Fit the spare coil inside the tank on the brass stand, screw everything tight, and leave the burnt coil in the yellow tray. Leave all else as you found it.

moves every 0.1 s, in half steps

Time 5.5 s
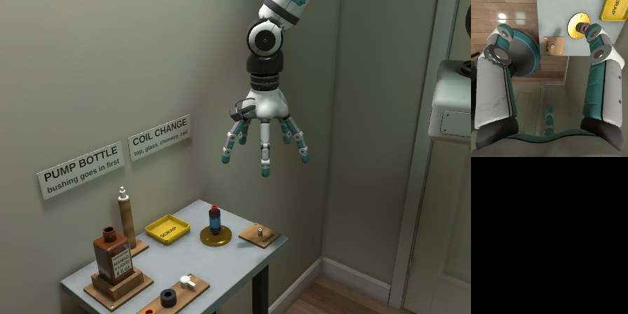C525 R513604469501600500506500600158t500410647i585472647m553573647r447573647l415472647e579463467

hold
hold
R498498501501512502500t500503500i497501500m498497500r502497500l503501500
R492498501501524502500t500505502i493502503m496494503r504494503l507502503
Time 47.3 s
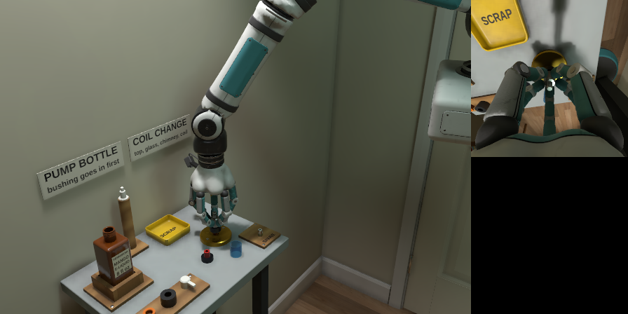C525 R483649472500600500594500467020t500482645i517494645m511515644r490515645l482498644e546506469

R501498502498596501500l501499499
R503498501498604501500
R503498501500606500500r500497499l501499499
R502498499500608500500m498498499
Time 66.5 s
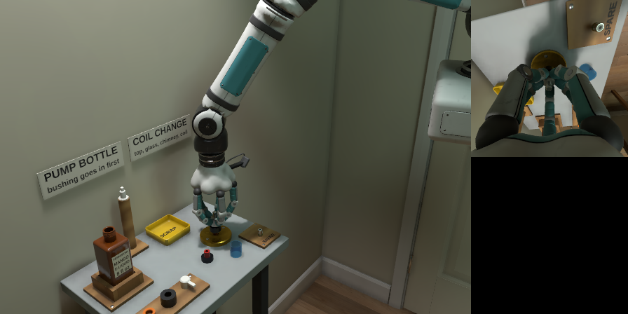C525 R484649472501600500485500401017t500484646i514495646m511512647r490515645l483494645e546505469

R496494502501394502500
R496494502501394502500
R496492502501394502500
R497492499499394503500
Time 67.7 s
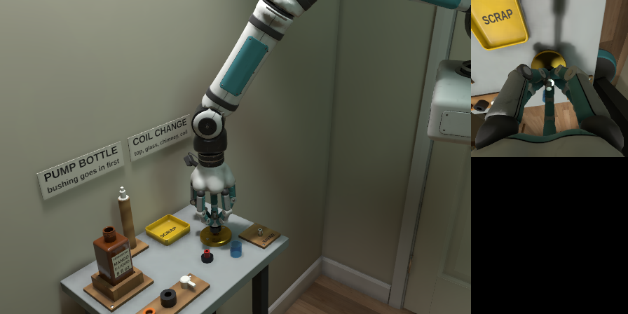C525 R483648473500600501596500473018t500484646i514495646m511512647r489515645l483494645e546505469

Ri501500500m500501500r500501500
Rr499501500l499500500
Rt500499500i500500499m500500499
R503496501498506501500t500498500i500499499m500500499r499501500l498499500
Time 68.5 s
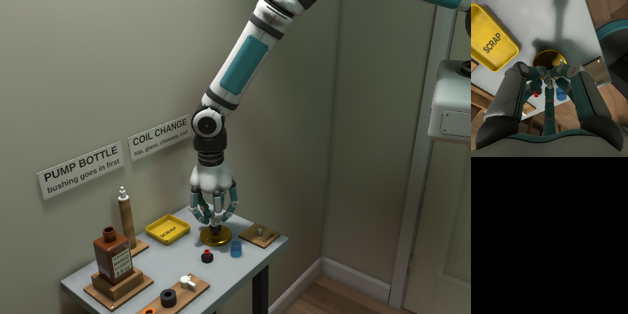C525 R483648472500600500570500429026t500480647i518494646m513516646r487518645l480493645e547505469

R503500501500604500500t500498500i503499500m501502500r500499500l500500501
R503498501500604500500m500502501r500500501
R503498501501604502500r499501501l499500501
R503498501501604502500
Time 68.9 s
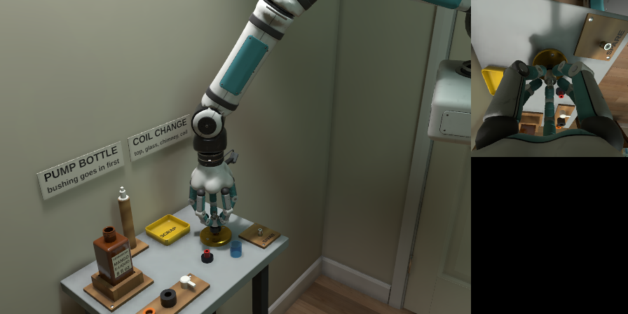C525 R483648472500600501498501400028t500478647i521493646m514518647r487518646l479493646e547505469

R503500501498604501500
R503498501498604501500
R503498501500604500500t500503500i497501500m497497499r502498500l503501500
R502498499500604500500t500505500i496502500m496495499r502497500l505502500
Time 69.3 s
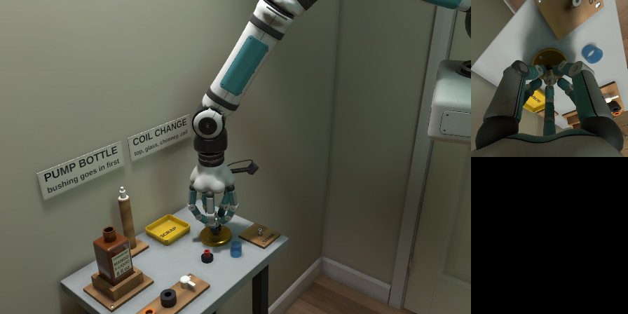C525 R483648472500600500427500431028t500478647i521493646m513517647r487518646l480493647e547505469

R502500499498584501500t500505500i496502500m496496500r502497500
R503498501498542501500t500505500i495502500m497496500r502496500l505502500
R503498501500512500500t500500499i498501500m497496500r503496500l505502500
Rt500499499i500500499m500500499l500500499
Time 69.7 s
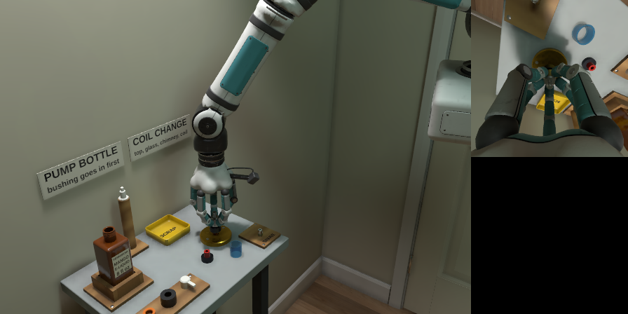C525 R483648472500600500407500464019t500482647i518494647m510514648r490514647l484495648e546505469

R503498501500480500500i500500499m500500499r503496500
R503498501500438500500t500505498i494502497m496496497r502498498l506502497
R503498501500406500500t500509497i489504495m493491495r505494495l511504495
R503498501500396500500t500511495i485504493m491487492r508491492l514505493
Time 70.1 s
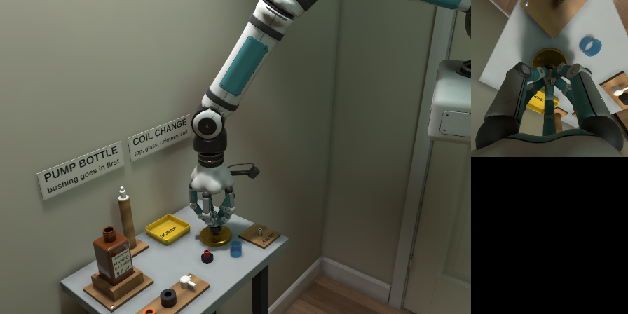C525 R483648472500600500429500430017t500482646i517495646m509514647r490512646l485495646e546505469

R503496501500396500500l513504493
R503496501500396500500t500509496m493487493
R503496501500396500500
R503496501501396502500m494487493r508492494
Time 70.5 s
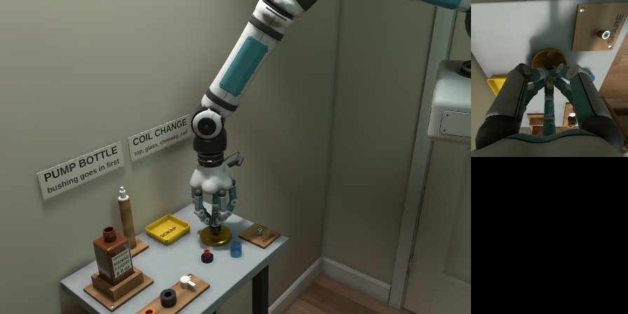C525 R483648472500600500500500400016t500483646i517495647m508514647r491512646l485496646e546506469

R503496501501396502500
R502496504500396500500
R502494504500396500500
R502494504500396500500
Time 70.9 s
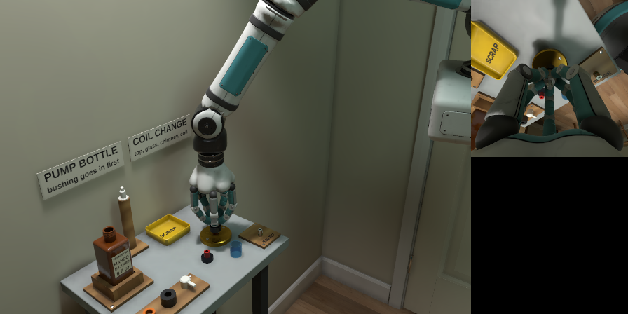C525 R483648472500600500571500430017t500483646i517495647m509514647r491512646l485496646e547505469

R501494502501398502500
R501492502501432502500
R501492502500474500500
R499494503500494500500m494486492l514503493
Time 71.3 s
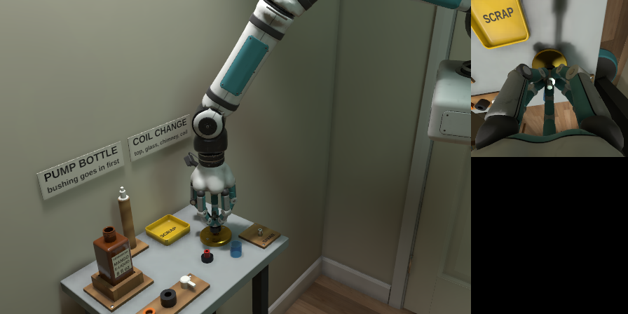C525 R483648472500600500596500473017t500483647i516495647m509514647r491512646l485496646e547505469

hold
R500492504
R500482504
R500470504
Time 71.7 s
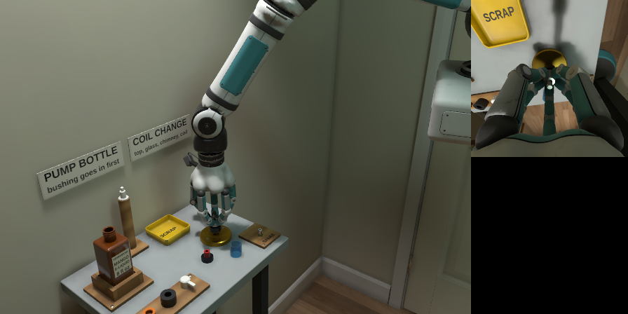C525 R483648472500600500597500474017t500483647i516495647m509514647r490512646l485496647e547505469

R501462517501504502500
R504456535499508503500m492488493
R511474565501510502500t500505497i494502496m495493495r505491494l512503493
R514500588500512500500t500503498i495502497m497495496r505491494l514506491
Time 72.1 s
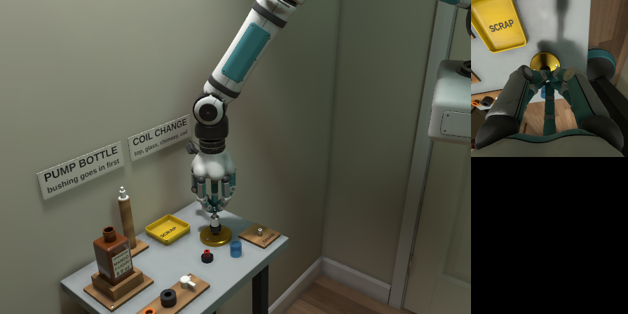C525 R484642479499600500595501470005t500489644i509496643m505507643r493510644l490496645e549500473

R513534575500512500500t500504498m496494496l509504494
R509560551500510500500i494503497r505494496
R507562525500508500500t500497503i504499504m502503504r499502503l499500502
R505548511500508500500t500500503i502500504m501501503r500500503l501501502
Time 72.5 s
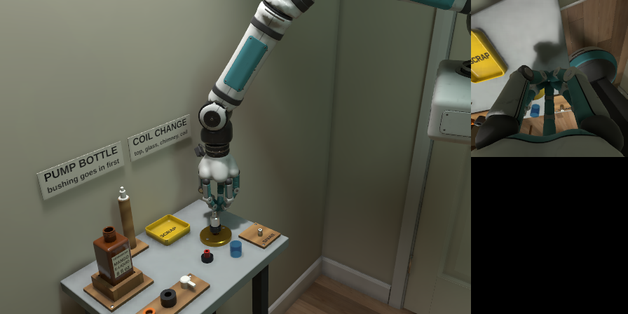C525 R486653492500600500593500463007t500488645i510496644m506508645r493510645l489496645e547509480

R503532503501506502500i500501502m500499502r501499502l502501501
R503518501t500505500i496502501m497496500r503496500l505502500
R502508499t500506500i495502500m496495501r504495500l507502501
Rt500507499i494502500m495494501r505494500l508503501
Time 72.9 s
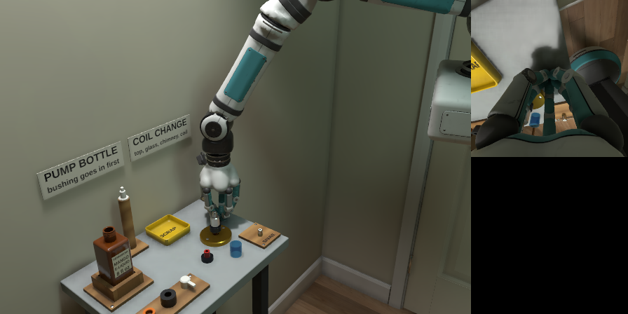C525 R486658492499600500592501461007t500489648i511496648m506509649r493510648l490497649e545513481

R503498501i492503501m496493500r506492500
Rt500508496i490503495m493490496r507491494l512504496
R503494501500508500500t500506496i492502494m494491496r505493493l510503496
R502484499500522500500t500498498i501500495m500499497r500500495l501500498
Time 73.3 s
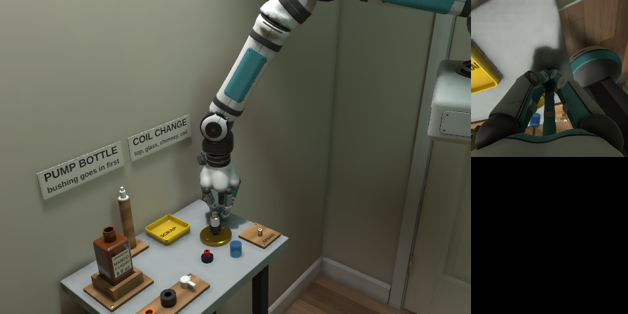C525 R486658492499600500591501458005t500490649i509497650m505508651r493509650l491497651e546513481

R502470499500534500500t500488499i511497497m508510498r494508497l489496497
R503458501500538500500t500483500i515496498m511516498r491511498l484495496
R503448501500538500500t500488499m510514498r493510499l484495497
R503438501500538500500m506508498l489497499
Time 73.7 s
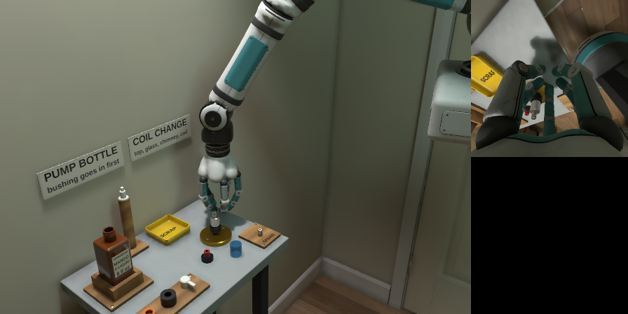C525 R486650492499600500576501435031t500475648i521493647m513519649r486518647l480494647e548506480

R501436491498538501500
R498442475497538499500
R497456458499538498500
R496476445502538499500
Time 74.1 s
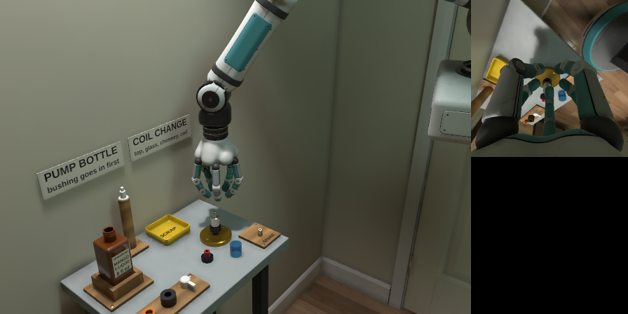C525 R485638486499600500554500416036t500474647i525492647m515521647r485521647l475492647e551497477

R494492441500538500500
R493496449498538501500
R496498460500538500500
R498498470499538498500
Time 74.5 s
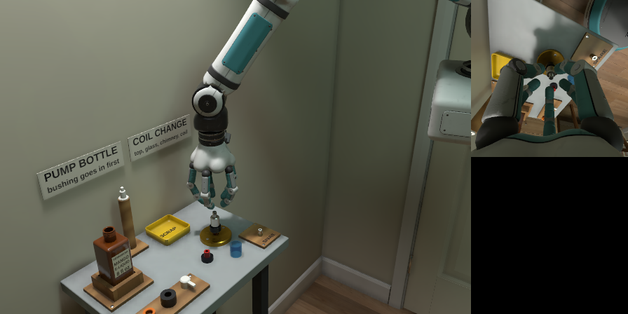C525 R483637475500600501527501404036t500474647i525492647m516521647r485521647l475492647e550497470

R500498480498530501500
R501498493498516501500
R503498501500504500500
hold
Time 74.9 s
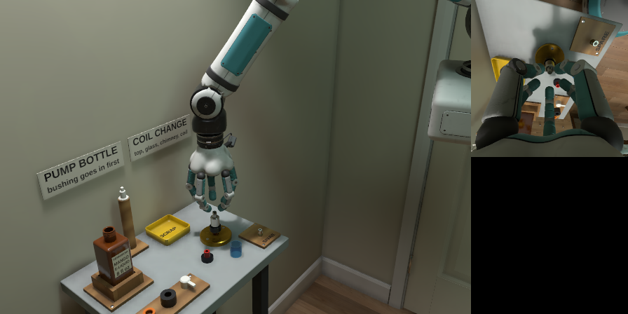C525 R483637472500600500513500401036t500474647i525492647m516521647r485521647l475492647e550497469

hold
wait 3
R504498500
hold
R503498501
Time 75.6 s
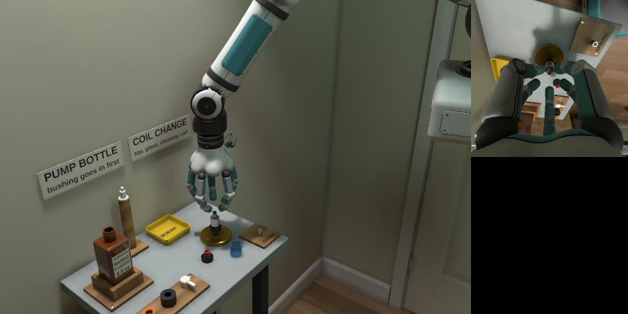C525 R483637472500600500514500401036t500474647i525492647m516521647r485521647l475492647e550497469

hold
R503500501500502500500
R503512501500514500500
R503528501500530500500t500502500i498500500m499498500r501499500l503501500
R503538501500538500500t500502499i497501499m498497499r502498499l504501498
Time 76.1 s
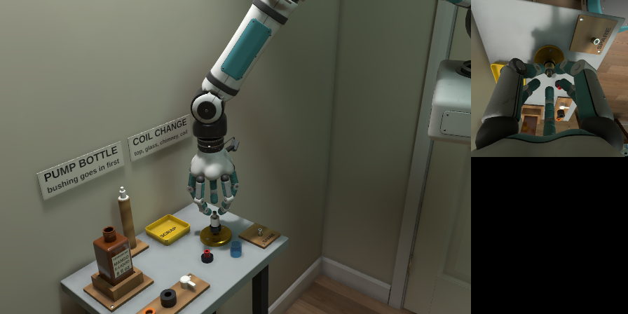C525 R483641472500600500502500400036t500474647i525492647m515521647r485521647l475492647e549500469

R500538500500536500500t500507497i490503496m494491496r506492496l511503495
R503534501498524501500t500502500i498500500m499498500r501498500l501500500
R503526501499514503500t500504498i494502497m496495497r503495497l506502497
R503512501501540502500t500497502i503499502m502503502r498503502l496499502
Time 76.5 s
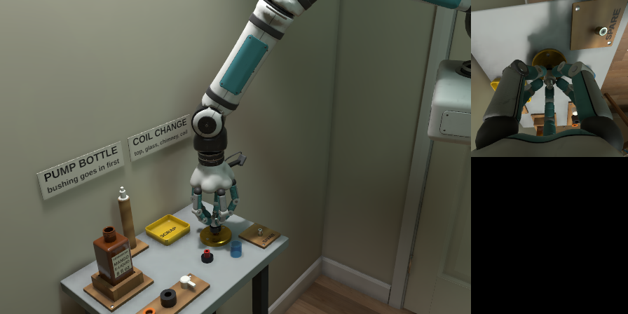C525 R483649472500600500482500402025t500479645i519494645m512516645r488516645l481494645e546505469

R503502501500580500500t500498501
R503498501500600500500r498503502
R503498501500604500500
R502498499500604500500
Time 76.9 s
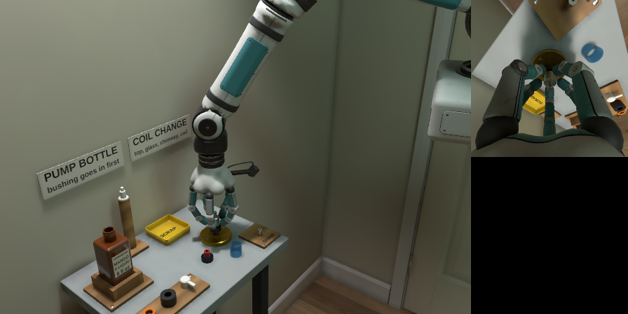C525 R483649472500600500424500435030t500477646i521493647m514518647r487518646l479493646e546506469

R503498501500604500500
R503496501500604500500
R503496501498606501500
R503498501498606501500
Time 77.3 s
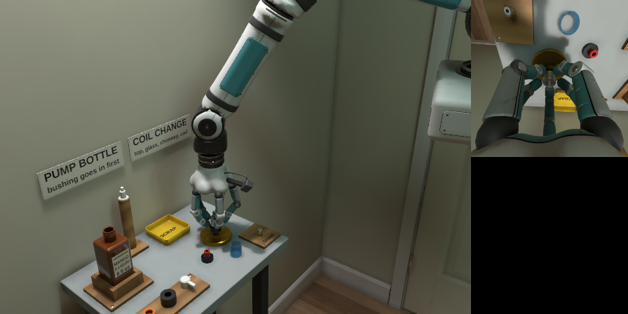C525 R483649472500600500400500509030t500477646i522493647m514518647r487518646l478493646e546506469

R503498501500604500500
R503498501500604500500
R503498501500604500500
R503498501500604500500
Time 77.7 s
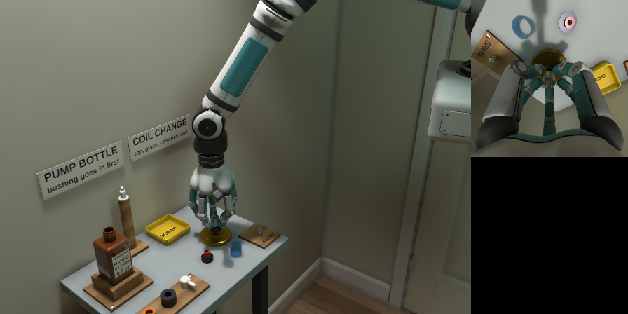C525 R483649472500600500437500578030t500477646i522493647m514518647r487518646l478493646e546506469

R503498501500604500500
R503498501500606500500
R503496501500606500500
R503496501500604500500
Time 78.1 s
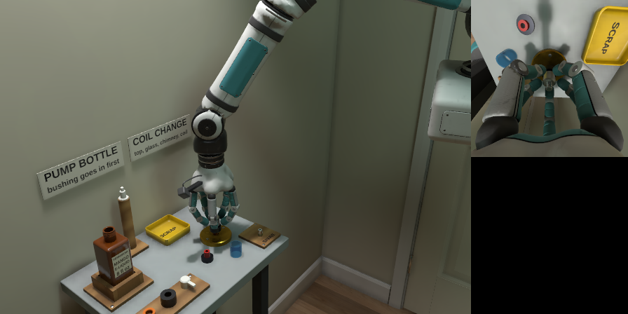C525 R483649472500600500512500599030t500477646i522493647m514518647r487518646l478493646e546506469

R503498501500604500500
R503498501501604502500
R502498499501604502500
R502498499500604500500
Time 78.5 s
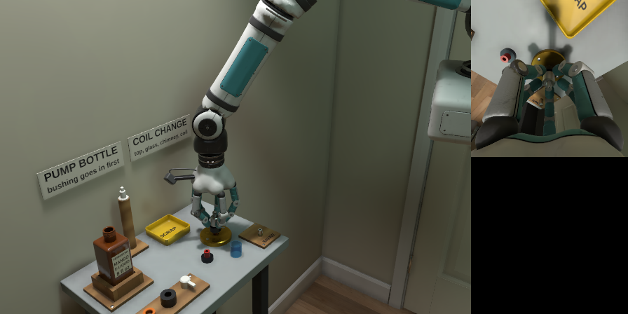C525 R483649472500600500579500561030t500477646i522493647m514518647r487518646l478493646e546506469

R503498501500600500500t500501500i498501500m499499500r500499500l501500500
R503498501500566500500t500504500i495502500m497496500r502497500l504501500
hold
Rt500504500i495502499m496495499r503496500l504501500
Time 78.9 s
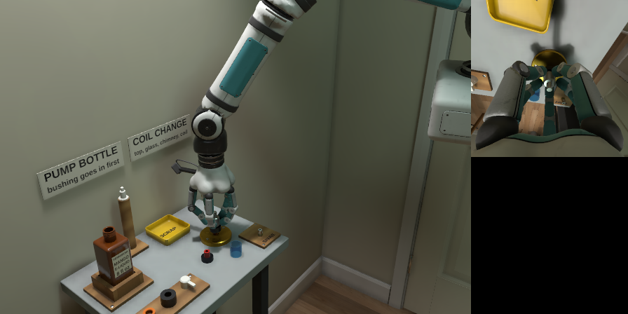C525 R483649472500600500599500517025t500480646i518494647m512516647r488517646l481494646e546506469

Rt500504500i495502499m496495499r503496500l504501500
Rt500504500i495501500r503496500l504501500
Rt500504500i500499500m500500499r501500500l500501500
Rt500504498i493502496m495493496r504494496l507503496
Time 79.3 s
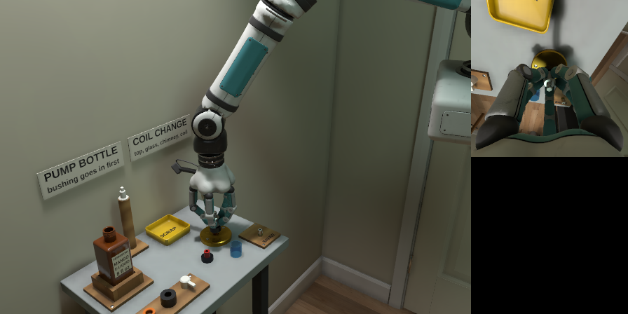C525 R483649472500600500599500517019t500483647i516495647m510514647r490515647l483495647e546506469

R503498501t500510494i484505490m490486490r510487490l516505490
R503498501500496500500t500511493i483506489m489484489r510485490l517505490
R503496501498462501500t500510494i484506490m490486490r509487491l515505491
R503496501498420501500i485506491m491486491
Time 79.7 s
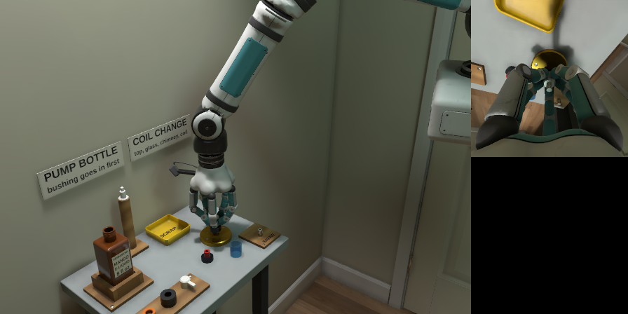C525 R483649472500600499593500537016t500484646i515495646m509513646r490513646l484495646e546506469

R503496501501400502500t500510494i484506490m490485490r510487491l516505491
R503496501501396502500t500512493i482507488m489484488r512485489l518506489
R503496501500396500500t500514492i479507486m488482486r513483487l521507487
R503496501500396500500m488481486
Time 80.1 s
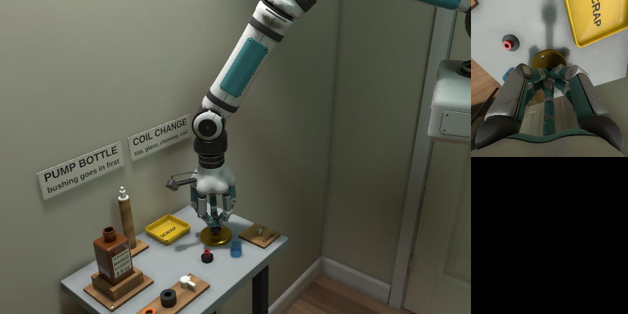C525 R483649472500600500539500592016t500484646i515495646m509513646r490513646l484495646e546506469

R503494501500396500500i479508486
R503494501500396500500
R503494501500394500500t500514491r513484487
R503494501500394500500
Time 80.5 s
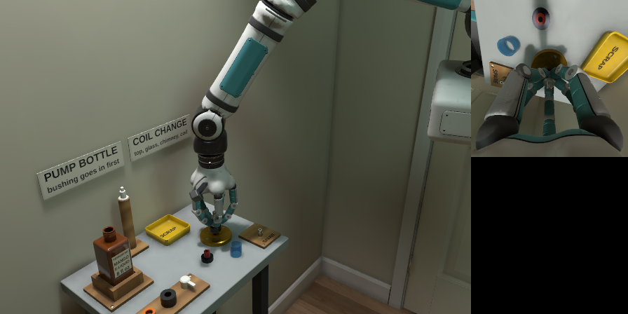C525 R483649472500600500461500592016t500484646i515495646m509513646r490513646l484495646e546506469

R503494501500396500500
R503494501498396501500
R503494501498396501500
R503494501500396500500
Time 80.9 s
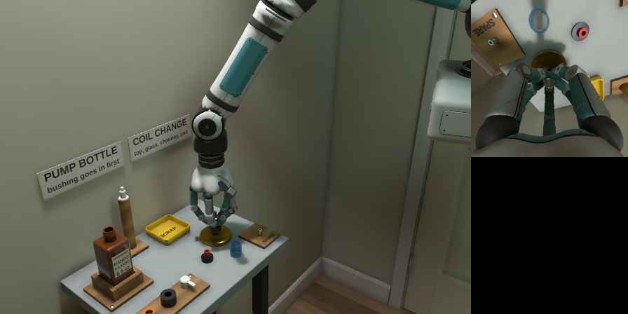C525 R483649472500600499407500538016t500484645i515495646m509513646r491513646l484495646e546506469

R503494501501396502500t500514492l521505487
R503494501501396502500
R502494504500396500500
R501494502500396500500
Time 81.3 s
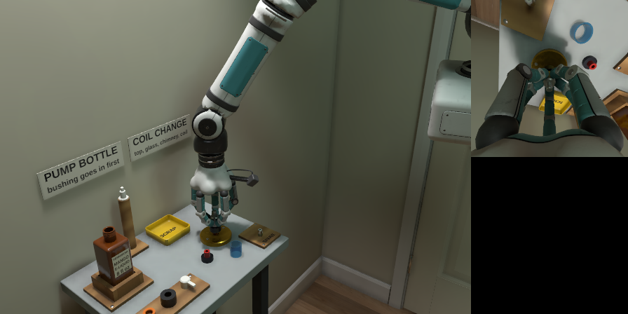C525 R483649472500600500408500460016t500484646i515495646m509513646r491513646l485495646e546506469

R503496501500396500500
R503498501500394500500
R503498501500396500500
R503498501501396502500
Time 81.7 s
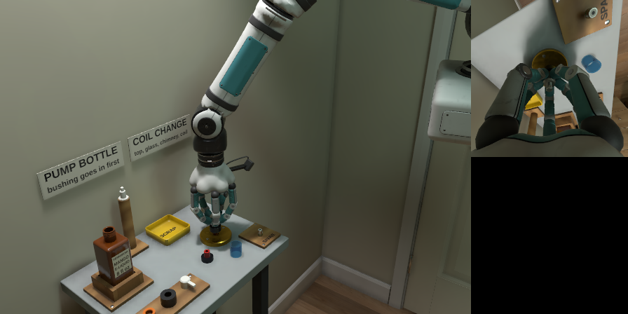C525 R483649472500600500464500407016t500484646i515495646m509513646r491513646l485494646e546506469

R504498500501396502500
R504498500500396500500
R503496501500396500500
R503496501500396500500
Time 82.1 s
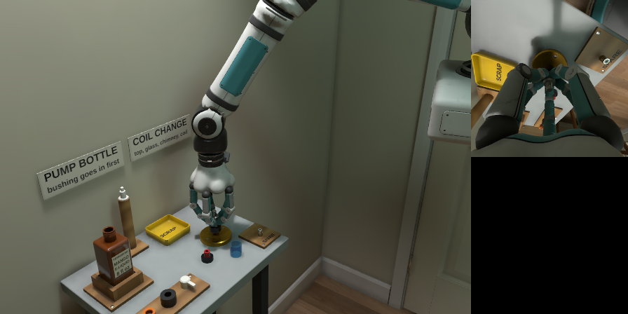C525 R483649472500600500541500409016t500484646i515495646m509513646r491513646l485494646e546506469

R503496501500396500500i479509486m489481487l521507487
R503496501501396502500
R503496501501396502500
R503496501500418500500
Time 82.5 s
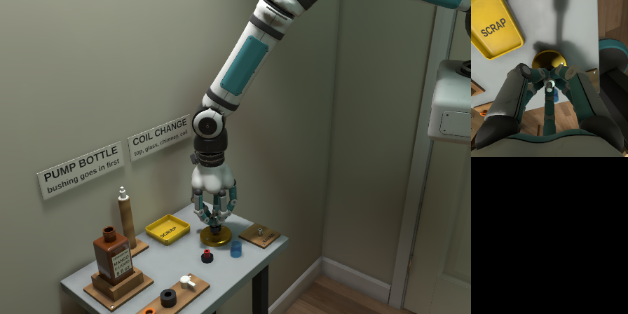C525 R483648472500600500593500464016t500484646i515495646m510513646r491513646l484495646e547505469

R503496501500462500500
R503498501
R502498499500500500500t500512493i482509488m490484489r510486490l518504489
Rt500509495i486508491m492487492r508489493l515503492
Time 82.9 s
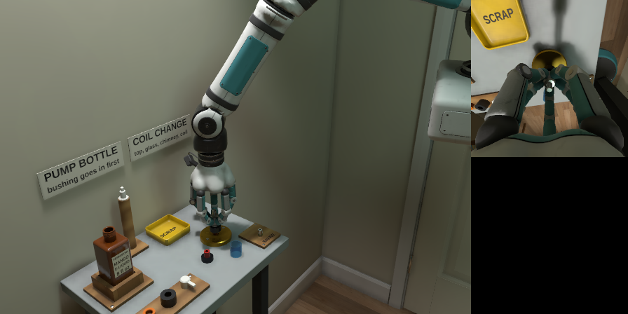C525 R483648472500600500596500473016t500484646i515495646m510513646r491513646l484495646e547505469

hold
R503490501t500508496i487507492m493488493r507490494l513503493
R503478503t500507496i489506493m494489493r507491494l512503493
R506472513t500506497i490506494m495490494r507492495l511503494
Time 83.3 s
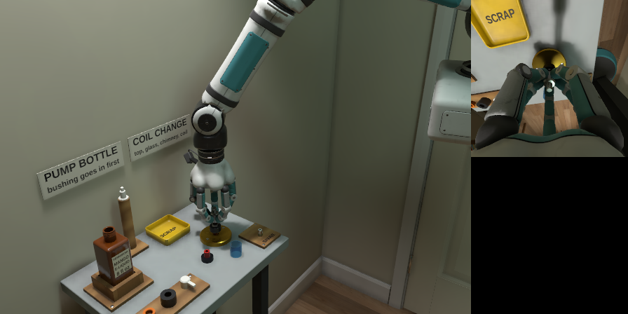C525 R483646473500600500596500473017t500484646i515496646m510513646r490513646l484494646e547504469

R506472530498504501500m495490495r506493495l510503495
R510484554500508500500t500506497i491505494m495491495l509503495
R514502577500510500500t500505497
R513526575500510500500i491505495r505493496
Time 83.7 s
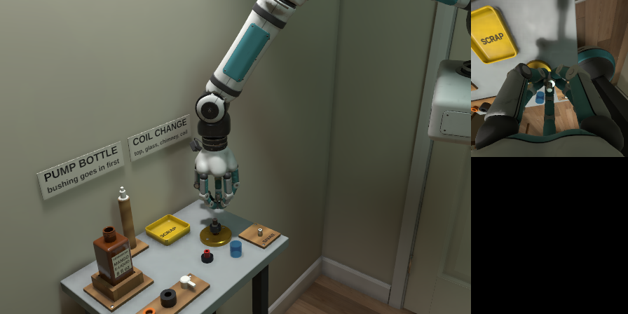C525 R485644486500600500594500467017t500483646i516496646m510513647r490513646l484495646e549501476

R511554556500508500500r505494496l508502496
R509564531500508500500t500505498
R506552513500510500500
R502534506
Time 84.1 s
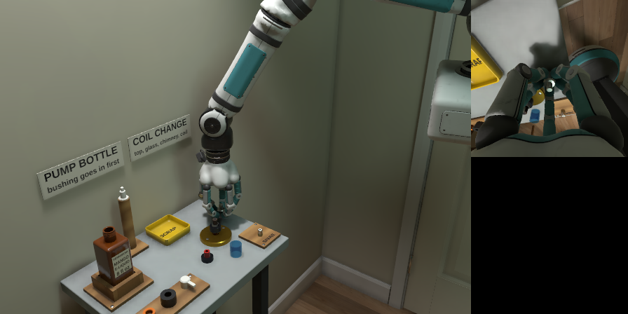C525 R486657492501600499592499461017t500483646i516496646m510513647r490513646l484495646e546511481

R503522501501502502500i491505495
R502510499m495492495
hold
hold
R503500501t500504498i493503496m497494496r504496497l506502497
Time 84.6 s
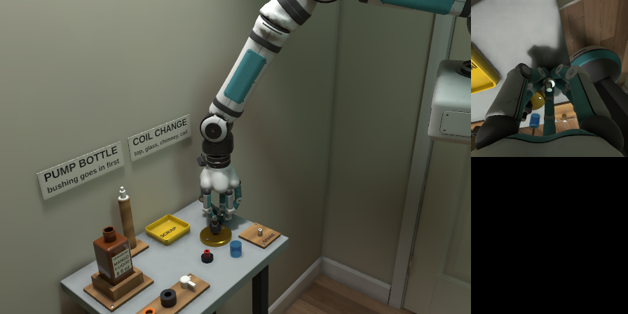C525 R486659492500600500592500460017t500483646i516496646m510513646r490513646l484494646e545514481

Rt500501499i498501499m499498499r501499499l502501499
Rt500499500i501500500m500500501r499500500l499500500
Rm500501500
Rt500499500i501500500m500501500r500501500
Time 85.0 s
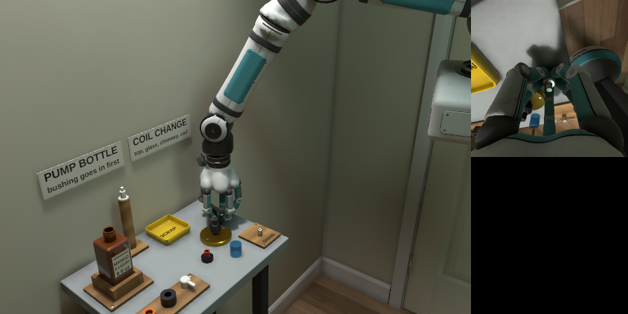C525 R486659492500600500592500460020t500482646i517495647m510514647r489514646l482494647e545514481

Rt500499500i501500500m501501500r500501500l499499500
Rt500497500i503499500m502502500r498503500l497499500
Rt500493500i507498500m505506500r496506500l493498500
R503496501t500493500i508497500m505507499r495506500l493498500
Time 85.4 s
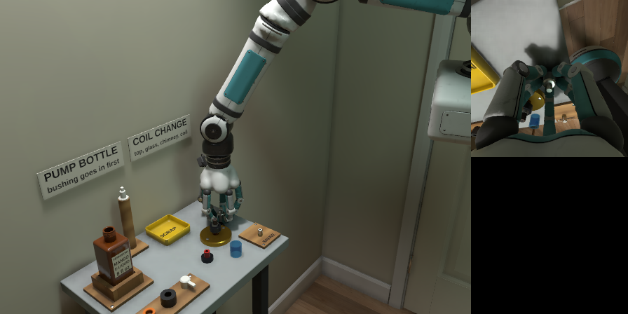C525 R486659492500600500592500460029t500477646i521494646m513518647r487518646l478493646e545514481

R503486501m504505500
R503474501t500497500r498503500
R503462501
R502450499t500501500i499500500m499499500r501499500l501500500
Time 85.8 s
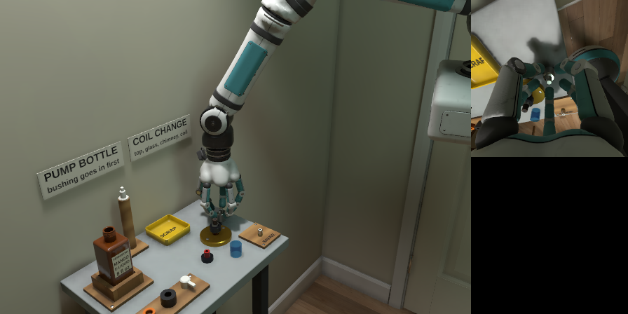C525 R486653492500600500592500460038t500473646i526492647m516521647r484522646l475492646e546510481

R499440483t500504500i495501500m497496500r503497500l504501500
R496436460
R492456436t500504500i496502500r503497500l504502500
R489486418t500502499i496502498m497496498r502497498l504502498
